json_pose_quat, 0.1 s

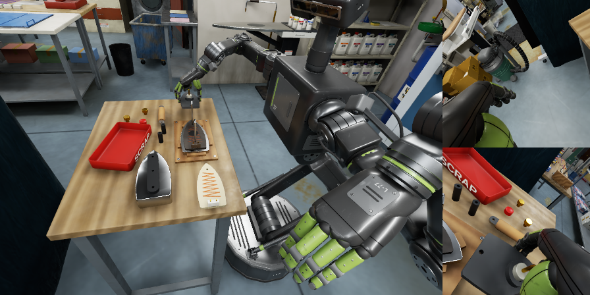R 394 -283 933, 2 6 -100, 100 -2 2, 73, tips 14 3 125, 23 91 126, 5 90 125, -10 42 56, -22 41 51. L 270 478 1099, 1 0 -100, -97 -26 -1, 96, tips 15 12 123, 21 -106 124, 4 -106 125, -13 -107 122, -28 -104 102. Base. Camera 462 596 1406, -20 -73 -65, -98 20 6
{"right": {"position": [0.394, -0.283, 0.933], "rotation": [0.015, -0.713, -0.700, -0.027], "gripper": 0.073, "thumb": [0.014, 0.003, 0.125], "index": [0.023, 0.091, 0.126], "middle": [0.005, 0.090, 0.125], "ring": [-0.010, 0.042, 0.056], "little": [-0.022, 0.041, 0.051]}, "left": {"position": [0.270, 0.478, 1.099], "rotation": [0.003, -0.793, 0.609, -0.003], "gripper": 0.096, "thumb": [0.015, 0.012, 0.123], "index": [0.021, -0.106, 0.124], "middle": [0.004, -0.106, 0.125], "ring": [-0.013, -0.107, 0.122], "little": [-0.028, -0.104, 0.102]}, "base": [0.000, 0.000, 0.000]}

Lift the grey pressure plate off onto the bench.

{"right": {"position": [0.394, -0.282, 0.898], "rotation": [0.014, -0.714, -0.700, -0.028], "gripper": 0.058, "thumb": [0.021, 0.069, 0.102], "index": [0.022, 0.055, 0.120], "middle": [0.005, 0.058, 0.117], "ring": [-0.010, 0.042, 0.057], "little": [-0.021, 0.041, 0.051]}, "left": {"position": [0.270, 0.479, 1.099], "rotation": [0.002, -0.793, 0.609, -0.004]}}
